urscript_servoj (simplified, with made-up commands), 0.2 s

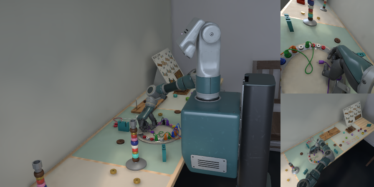R joints 91 79 -116 67 142 -74 -79, 423 -464 13, -25 17 -95, 55 83 0, 10, tips 18 29 107, 17 65 108, 6 43 74, -10 40 66, -22 39 59. Torso joints 624. Base. Camera -61 842 699, 35 -88 -32, -93 -35 -6
servoj([1.5854, 1.3844, -2.0161, 1.1750, 2.4839, -1.2963, -1.3831])
rq_move(228)
set_thumb([0.018, 0.029, 0.107])
set_index([0.017, 0.065, 0.108])
set_middle([0.006, 0.043, 0.074])
set_ring([-0.010, 0.040, 0.066])
set_little([-0.022, 0.039, 0.059])
set_torso([0.624])
set_base([0.000, 0.000, 0.0000])

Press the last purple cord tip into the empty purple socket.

servoj([1.5567, 1.3750, -2.0163, 1.1646, 2.5039, -1.2792, -1.4120])
set_thumb([0.018, 0.028, 0.107])
set_little([-0.021, 0.039, 0.059])
